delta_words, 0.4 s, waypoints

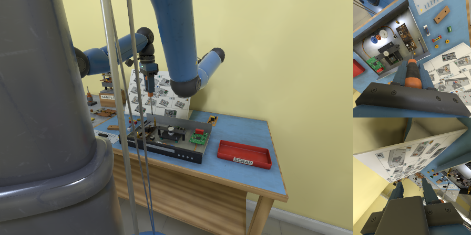R 36 194 896, -68 60 43, 12 66 -74, 50. L -126 209 761, 3 100 4, -51 -2 86, 30. Base. Camera 436, 0 43 90, 100 -1 0

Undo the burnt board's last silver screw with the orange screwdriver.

L down 4 away 2 tipaway 1 cw 40 tipleft 2 close 29 B500500500
